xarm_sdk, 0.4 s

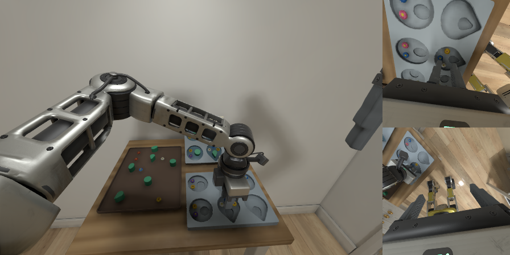R 344 -138 334, 0 0 -100, 0 -100 0, 110. L 404 63 43, 0 0 -100, -87 -49 0, 23. Base. Camera 121 40 430, 78 39 -49, 44 -90 0
right.set_servo_cartesian([343.7, -138.2, 333.6, -179.9, 0.0, 0.0])
right.set_gripper_position(850)
left.set_servo_cartesian([403.6, 63.4, 42.5, -179.9, 0.2, -60.4])
left.set_gripper_position(178)
base.move(0.0, 0.0, 0.0)

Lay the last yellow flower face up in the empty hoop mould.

right.set_servo_cartesian([343.9, -138.0, 333.7, -180.0, -0.1, 0.0])
left.set_servo_cartesian([377.6, 136.9, 64.3, -179.9, 0.2, -60.4])
